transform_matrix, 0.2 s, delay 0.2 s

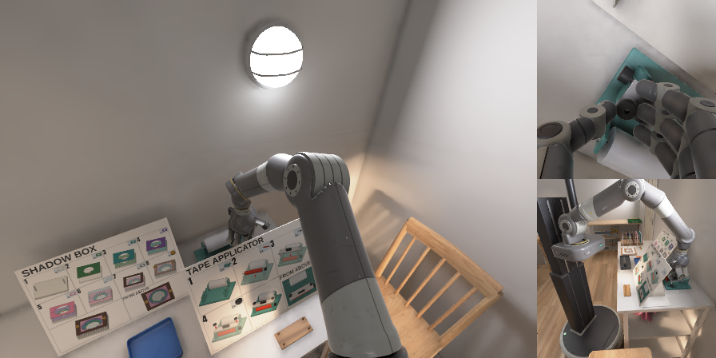R 660 234 95, 0 0 -100, -86 51 0, 23, tips 0 -24 176, 30 19 178, 0 22 178, -30 21 178. Base. Camera 25 156 938, 77 -1 -64, -1 -100 0
matrix: -0.513 -0.858 -0.002 0.660 -0.858 0.513 -0.002 0.234 0.002 0.001 -1.000 0.095; gripper: 0.023; thumb: 0.000 -0.024 0.176; index: 0.030 0.019 0.178; middle: 0.000 0.022 0.178; ring: -0.030 0.021 0.178
base: 0.000 0.000 0.000

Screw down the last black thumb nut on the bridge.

matrix: -0.569 -0.823 -0.002 0.660 -0.823 0.569 -0.002 0.234 0.003 0.001 -1.000 0.095; gripper: 0.005; thumb: 0.000 -0.009 0.171; index: 0.030 0.012 0.176; middle: 0.000 0.014 0.176; ring: -0.030 0.014 0.176
